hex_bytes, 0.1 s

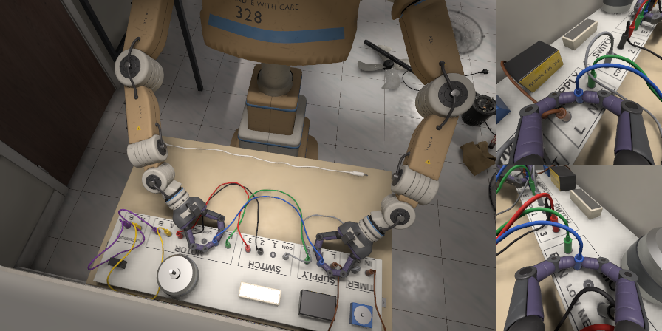R -119 835 189, 58 55 -60, -68 -7 -73, 7, tips 0 -13 131, 0 10 130. L 151 835 137, -71 59 -40, -46 4 89, 7, tips 0 12 130, 0 -12 131. Base. Camera 890, -3 89 45, 100 4 0

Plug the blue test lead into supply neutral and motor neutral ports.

85A7FC7EA800800800FFF8007F280C8008288258448047EA800800800FFF8008128108007E981E800800800
